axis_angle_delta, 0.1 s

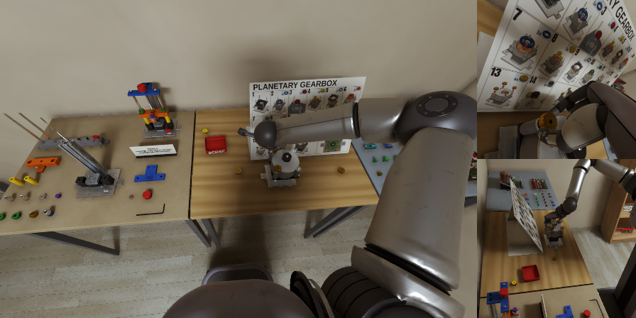R 512 -159 127, 0 0 -100, 72 -69 0, 12, tips 12 22 104, 13 54 105, 5 38 52, -8 36 47. Base. Camera 121 -6 669, 55 -4 -83, -7 -100 0

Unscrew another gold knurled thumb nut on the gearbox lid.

position: -0.1 0.0 0.0; rotation: -0.01 0.00 1.00 32.0; gripper: 0.0; thumb: 0.0 1.1 -0.3; index: 0.1 -1.0 -0.3; middle: 0.0 0.0 0.0; ring: 0.0 0.0 0.0
